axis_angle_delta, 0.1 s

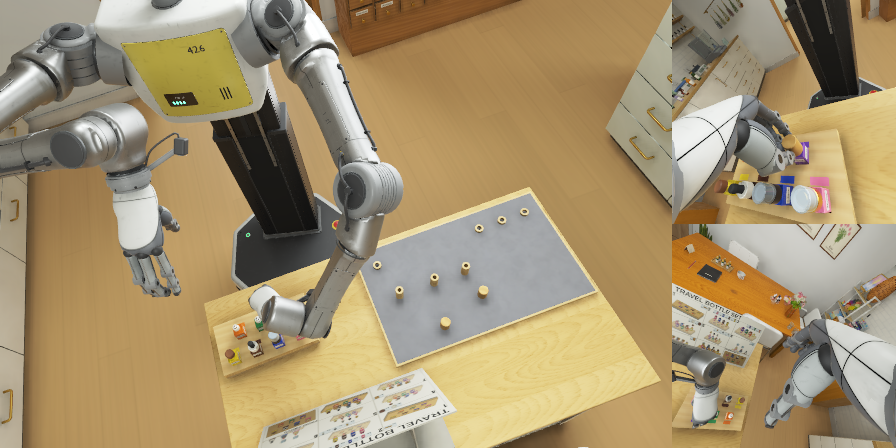R 563 10 547, 0 0 -100, 100 0 0, 104, tips 9 -10 133, 25 112 135, 7 113 135, -11 113 131. L 505 84 93, 0 0 -100, 74 67 0, 8, tips 16 -37 133, 26 -71 136, 6 -51 129, -12 -47 60. Base. Camera 951 365 1253, -51 -9 -86, 5 99 -13

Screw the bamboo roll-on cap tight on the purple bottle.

right position: 0.0 0.0 0.0
left position: 0.0 0.0 0.3; rotation: 0.36 -0.36 0.86 0.2; gripper: 0.8; thumb: 0.0 0.0 0.0; index: 0.0 0.0 -0.1; middle: 0.0 -0.1 0.0; ring: 0.0 0.0 0.0
base: 0.0 0.0 0.0
